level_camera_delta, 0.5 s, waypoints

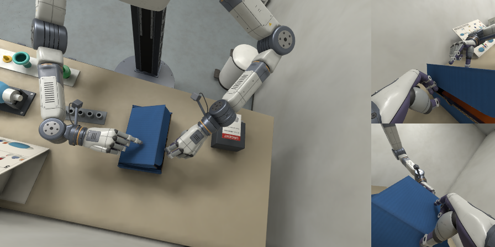R -70 710 158, 74 67 -10, 66 -74 -10, 61, tips 15 -4 125, 15 100 125, 6 44 74, -10 40 66, -22 39 60. L 77 718 146, -48 86 -16, 51 42 75, 15, tips 15 -32 125, 24 -62 126, 6 -61 125, -10 -40 66, -21 -39 59. Camera 1612, 17 93 32, 98 -18 0

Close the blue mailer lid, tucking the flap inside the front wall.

R503500500500500502497t501503501i500499500m500500500r500500500l500500500 L533488496500500498501t500500500i501500500m500500500r500500500l500500501
